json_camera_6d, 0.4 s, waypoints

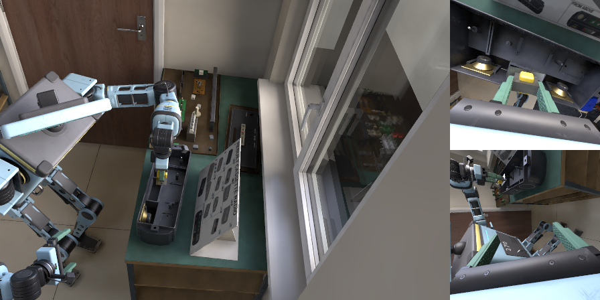R -504 318 1280, 18 -25 95, 6 97 24, 110. L -255 90 1608, -13 65 75, 2 76 -65, 47. Base. Camera 1461, 13 -65 -75
{"right": {"position": [-0.504, 0.318, 1.280], "rotation": [0.981, -0.017, -0.194, 0.064, 0.969, 0.238], "gripper": 0.110}, "left": {"position": [-0.255, 0.090, 1.608], "rotation": [0.991, 0.074, 0.114, 0.018, 0.760, -0.650], "gripper": 0.047}, "base": [0.000, 0.000, 0.000]}

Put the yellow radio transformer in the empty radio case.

{"right": {"position": [-0.504, 0.318, 1.280], "rotation": [0.981, -0.017, -0.194, 0.064, 0.969, 0.239], "gripper": 0.110}, "left": {"position": [-0.228, 0.206, 1.532], "rotation": [0.987, 0.156, 0.038, -0.092, 0.745, -0.661], "gripper": 0.037}, "base": [0.000, 0.000, 0.000]}
